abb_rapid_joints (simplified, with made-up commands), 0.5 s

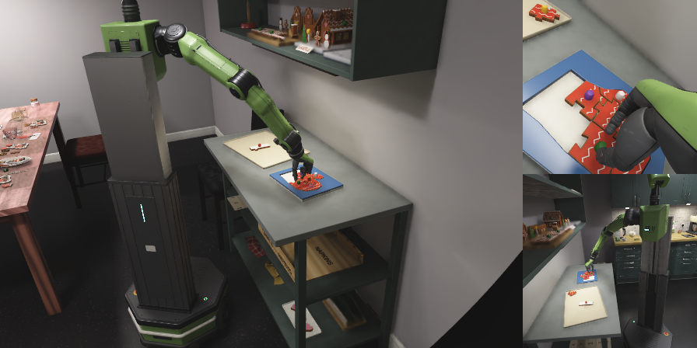R joints -52 56 51 20 94, 51 -645 51, -2 15 -99, 75 -65 -12, 12, tips 15 27 124, 15 64 126, 7 44 71, -10 40 63. Torso joints 931. Base. Camera -1443 -788 835, 87 18 -45, 18 -98 -5
MoveAbsJ [-52.3,55.6,50.5,20.2,93.7], v10, fine, tool0;
g_MoveTo 12.0;
Set_thumb [14.9,26.8,124.3];
Set_index [15.1,63.5,125.5];
Set_middle [6.8,44.1,71.5];
Set_ring [-9.6,40.3,62.9];
Set_torso [931.1];
Set_base [0.0,0.0,0.0];

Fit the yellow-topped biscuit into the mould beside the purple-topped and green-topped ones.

MoveAbsJ [-55.7,64.0,68.1,-1.4,120.9], v200, fine, tool0;
g_MoveTo 14.9;
Set_thumb [15.0,26.1,124.3];
Set_index [14.5,67.5,125.4];
Set_middle [5.8,44.1,73.9];
Set_ring [-9.6,40.3,65.7];
